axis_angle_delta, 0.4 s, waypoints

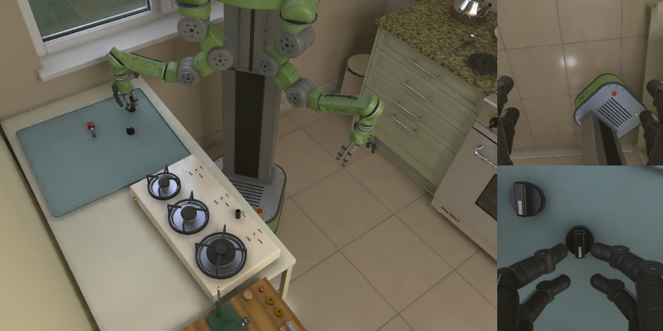R 134 -528 850, 0 0 -100, 43 90 0, 21, tips 18 -19 146, 18 18 146, -18 18 146, -18 -19 146. L 227 516 911, 0 0 -100, 66 -75 0, 126, tips 18 74 147, 18 -74 147, -18 -74 147, -18 74 147. Base. Camera 1541 346 2235, -65 -13 -75, -24 97 3

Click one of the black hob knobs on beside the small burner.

right position: 0.1 0.0 -1.5; rotation: -0.95 -0.30 -0.01 0.2; gripper: 2.1; thumb: 0.0 0.0 0.0; index: 0.0 0.0 0.0; middle: 0.0 0.0 0.0; ring: 0.0 -0.1 0.0
left position: 0.0 0.0 0.0; rotation: 0.59 0.81 0.03 0.1
base: 0.0 0.0 0.0
